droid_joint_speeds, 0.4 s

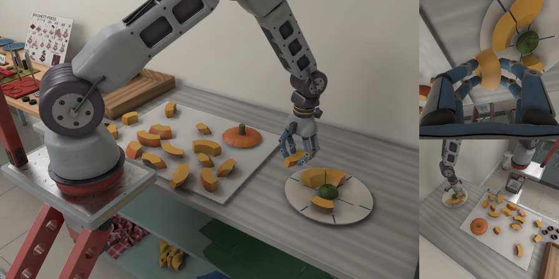R joints 34 52 94 0 34 70, 691 -336 119, 0 1 -100, -25 -97 -1, 33, tips 18 -26 146, 18 23 146, -18 23 146, -18 -25 146. Torso joints 552. Base. Camera -193 -627 751, 69 49 -54, 57 -82 -2

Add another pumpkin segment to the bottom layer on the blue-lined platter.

[0.33, 0.24, -0.49, -0.01, 0.24, 0.11, 0.86, 0.002, 0.001, -0.003, 0.000, 0.000, 0.000, 0.000, 0.002, 0.000, 0.000, 0.000, 0.000, 0.000, 0.000, 0.000, 0.000]
